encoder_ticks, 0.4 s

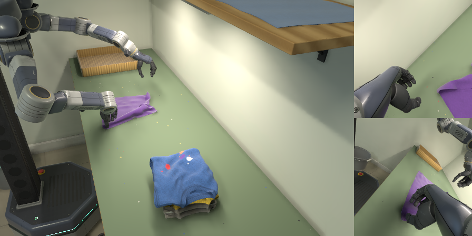R joints 72 74 -119 97 -61 47 96, 365 -188 798, 1 12 -99, 5 99 12, 27, tips 15 26 124, 21 69 125, 4 67 125, -12 63 121, -28 65 109. L joints 29 72 -90 78 41 -58 53, 625 88 884, 7 -1 -100, -99 14 -7, 36, tips 15 -21 124, 21 -72 125, 4 -72 126, -12 -73 121, -27 -75 109. Torso joints 567. Base. Camera 336 -1324 1563, 26 79 -56, 95 -30 1
2866,2894,691,3147,1353,2578,3145,27,15,26,124,21,69,125,4,67,125,-12,63,121,-28,65,109,2374,2873,1021,2941,2516,1391,2649,36,15,-21,124,21,-72,125,4,-72,126,-12,-73,121,-27,-75,109,567,0,0,2048

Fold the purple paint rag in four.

2873,2894,692,3141,1358,2588,3134,29,15,25,124,21,68,125,4,68,125,-12,64,121,-28,64,109,2374,2873,1021,2941,2516,1391,2649,36,15,-21,125,21,-72,125,4,-71,125,-12,-73,121,-27,-75,109,567,0,0,2048
